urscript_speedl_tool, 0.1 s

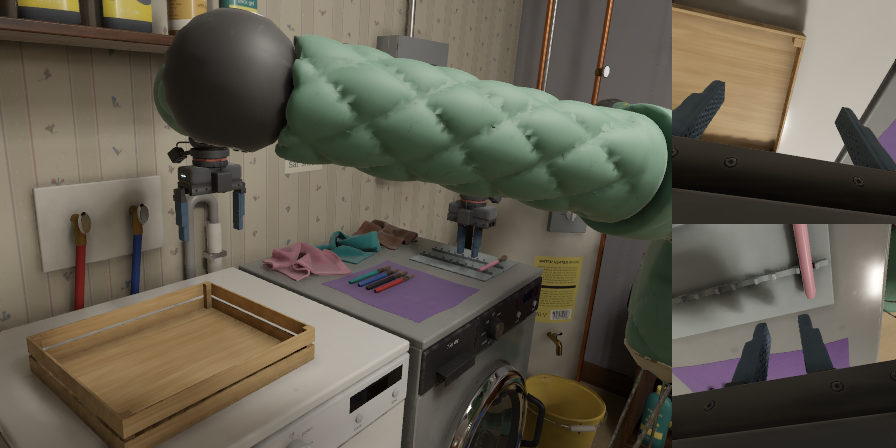R 350 383 1218, 0 100 0, 73 1 -68, 29. L -226 263 919, 0 100 0, 67 0 74, 110. Base. Camera 449, 1 26 97, 100 -4 0

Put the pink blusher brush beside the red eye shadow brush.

speedl(in_tool([0.153, 0.069, 0.021, 0.00, 0.00, 0.00]), a=5) # right
rq_move(189) # right
speedl(in_tool([0.000, 0.000, 0.000, 0.00, 0.00, 0.00]), a=5) # left
rq_move(0) # left
set_base([0.000, 0.000, 0.00])
